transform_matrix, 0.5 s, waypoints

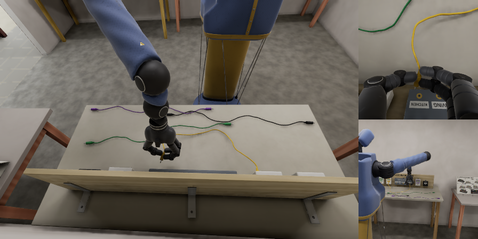R 884 -304 933, 18 -2 -98, -3 100 -2, 3, tips 0 -13 159, 15 12 159, -15 12 161. Camera 1126 -165 1570, -55 -13 -83, -14 99 -6
matrix: -0.982 -0.029 0.185 0.884 -0.033 0.999 -0.017 -0.304 -0.184 -0.022 -0.983 0.933; gripper: 0.003; thumb: 0.000 -0.013 0.159; index: 0.015 0.012 0.159; middle: -0.015 0.012 0.161

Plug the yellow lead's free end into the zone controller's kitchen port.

matrix: -0.963 -0.244 0.115 0.917 -0.244 0.970 0.009 -0.302 -0.113 -0.019 -0.993 0.921; gripper: 0.000; thumb: 0.000 0.009 0.142; index: 0.015 -0.004 0.149; middle: -0.015 -0.010 0.148
